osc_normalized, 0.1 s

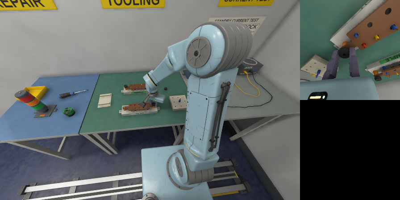R 425 123 62, 0 0 -100, 46 89 0, 25. Base. Camera 17 177 585, 64 -6 -77, -10 -100 0

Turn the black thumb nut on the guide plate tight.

[0.006, -0.018, 0.000, 0.013, -0.004, -0.331, 0.43, 0.000, 0.000, 0.000]
